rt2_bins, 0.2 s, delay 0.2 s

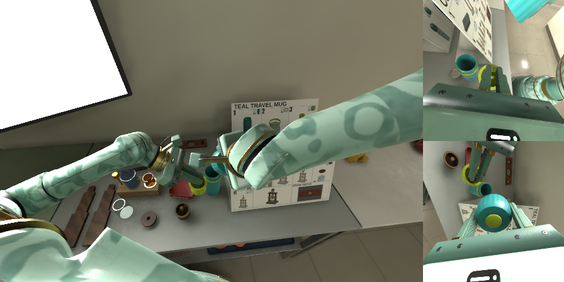R 367 93 323, 46 37 -81, 62 52 59, 68. L 346 168 224, 24 -73 -64, -95 -32 0, 11. Base. Head 22 46. Camera 113 30 668, 65 26 -72, 37 -93 0

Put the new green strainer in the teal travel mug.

0 128 128 128 128 128 128 126 147 144 129 129 128 122 255 128 128 128 128 128
